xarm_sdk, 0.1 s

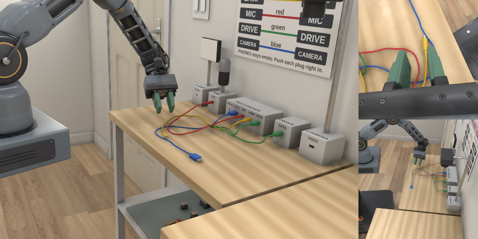R 502 -75 880, -31 -70 -64, -91 42 -3, 29. Base. Camera -178 -873 1207, 64 69 -33, 74 -67 3
arm.set_servo_cartesian([502.4, -74.9, 880.0, -177.8, -50.0, -116.8])
arm.set_gripper_position(260)
base.move(0.0, 0.0, 0.0)

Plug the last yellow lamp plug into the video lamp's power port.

arm.set_servo_cartesian([495.7, -73.6, 860.2, -179.7, -52.4, -118.1])
base.move(0.2, 0.0, 0.0)
